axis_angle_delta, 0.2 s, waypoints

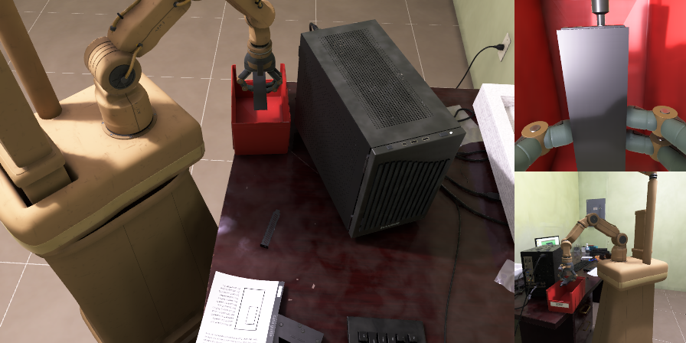R 413 -32 132, 0 0 -100, 77 -63 0, 29, tips 0 -23 108, 10 21 109, -10 21 109. Camera -209 -744 958, 41 48 -78, 75 -66 -1

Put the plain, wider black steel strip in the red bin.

position: 0.0 0.1 -4.0; rotation: -0.32 -0.45 0.83 0.1; gripper: 1.4; thumb: 0.0 1.0 -0.4; index: 0.0 -0.7 -0.3; middle: 0.0 -0.7 -0.3
